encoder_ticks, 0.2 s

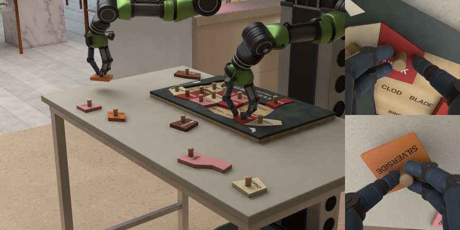R joints 26 9 85 -26 -69 -131, 497 -464 928, -2 8 -100, -32 94 8, 4, tips 0 -10 145, 12 11 146, -12 11 146. L joints -12 -21 109 31 -72 118, 333 120 898, -6 8 -100, 35 -93 -9, 22, tips 0 20 146, 12 -19 146, -12 -19 146. Torso joints 794. Base. Camera 1424 1324 1475, -54 -77 -34, -82 58 -2
2343,2154,3010,1755,1260,558,4,0,-10,145,12,11,146,-12,11,146,1912,1814,3292,2403,1227,3387,22,0,20,146,12,-19,146,-12,-19,146,794,0,0,2048

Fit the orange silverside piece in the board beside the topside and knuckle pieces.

2307,2071,3152,1721,1155,636,0,0,-5,143,12,8,145,-12,7,145,1908,1808,3342,2393,1191,3407,22,0,20,146,12,-18,147,-12,-19,146,794,0,0,2048
